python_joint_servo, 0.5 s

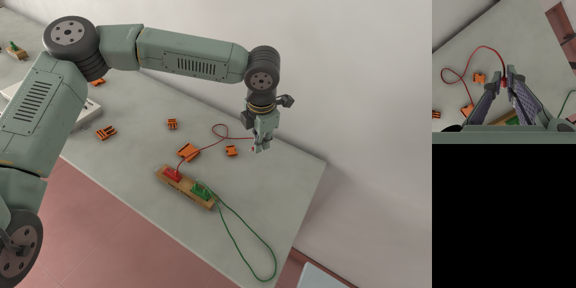R joints -22 109 90 96 78 78 -34, 723 -275 123, 15 -14 -98, -66 -75 0, 11. Torso joints 610. Base. Camera 251 -326 627, 61 23 -75, 43 -90 7
arm.servo_j([-0.386, 1.899, 1.568, 1.683, 1.355, 1.364, -0.585])
arm.gripper.move(0.011)
torso.move(0.610)
base.move(0.000, 0.000, 0.000)

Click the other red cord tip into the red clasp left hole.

arm.servo_j([-1.005, 1.610, 1.362, 2.207, 1.448, 1.032, -0.067])
arm.gripper.move(0.000)
torso.move(0.608)
